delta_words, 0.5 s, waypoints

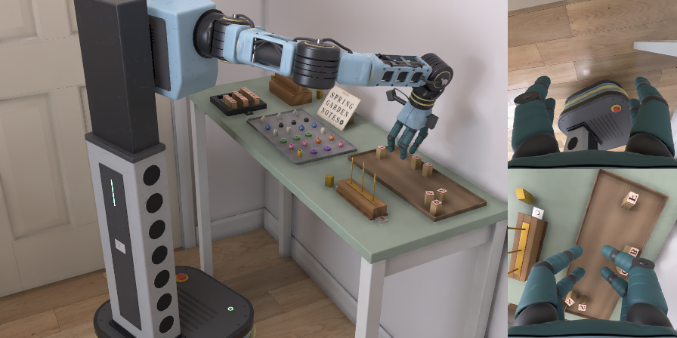R 363 709 1434, -19 97 18, 69 0 72, 24, tips 19 -20 131, 19 20 131, -19 20 131, -19 -20 131. L -451 1161 1969, 0 100 0, 96 0 30, 112, tips 19 66 131, 19 -66 131, -19 -66 131, -19 66 131. Base. Camera 1626, -1 47 88, 100 1 0

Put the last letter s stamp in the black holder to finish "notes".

R right 63 down 28 near 97 tipnear 2 ccw 3 tipright 2 open 1m500500499r500501500 L down 1 away 1 tipaway 0 B500500500
